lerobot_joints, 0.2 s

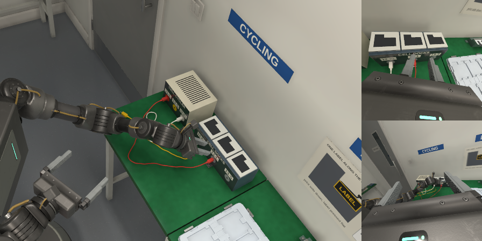R joints 110 48 -44 142 -56 -9 -31, 394 -83 553, 52 85 -7, 85 -52 -4, 110. L joints 48 19 -27 88 -10 -80 -132, 769 284 170, 80 23 -55, 27 -96 0, 34. Torso joints 679. Base. Camera 529 -609 1486, 8 61 -79, 99 5 14
{"right_j1.pos": 110.2, "right_j2.pos": 48.4, "right_j3.pos": -44.5, "right_j4.pos": 141.7, "right_j5.pos": -56.2, "right_j6.pos": -9.0, "right_j7.pos": -31.0, "right_grip.pos": 100, "left_j1.pos": 48.4, "left_j2.pos": 18.8, "left_j3.pos": -27.4, "left_j4.pos": 88.3, "left_j5.pos": -9.8, "left_j6.pos": -79.6, "left_j7.pos": -132.0, "left_grip.pos": 31, "t1.pos": 679.3, "forward.pos": 0.0, "left.pos": 0.0, "turn_left.pos": 0.0}

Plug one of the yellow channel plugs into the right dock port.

{"right_j1.pos": 110.3, "right_j2.pos": 48.1, "right_j3.pos": -44.6, "right_j4.pos": 141.6, "right_j5.pos": -56.3, "right_j6.pos": -9.2, "right_j7.pos": -31.0, "right_grip.pos": 100, "left_j1.pos": 48.4, "left_j2.pos": 18.8, "left_j3.pos": -27.3, "left_j4.pos": 88.2, "left_j5.pos": -9.8, "left_j6.pos": -79.5, "left_j7.pos": -132.0, "left_grip.pos": 31, "t1.pos": 679.3, "forward.pos": 0.0, "left.pos": 0.0, "turn_left.pos": 0.8}
